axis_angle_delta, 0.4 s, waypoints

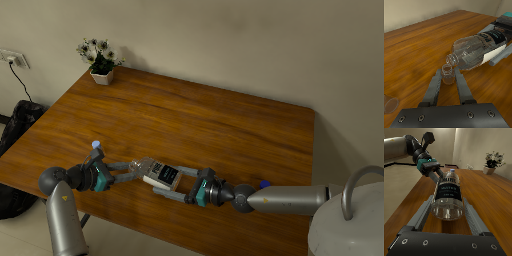R 305 423 794, 8 96 -25, 100 -8 0, 67. L 318 521 773, 69 -48 -54, -56 -83 1, 31. Camera -63 228 1458, 64 20 -74, 32 -95 1

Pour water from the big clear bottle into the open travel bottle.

right position: 0.1 -0.1 0.5; rotation: -0.99 0.11 -0.01 3.3; gripper: 5.9
left position: 0.0 0.0 0.0; gripper: 2.6
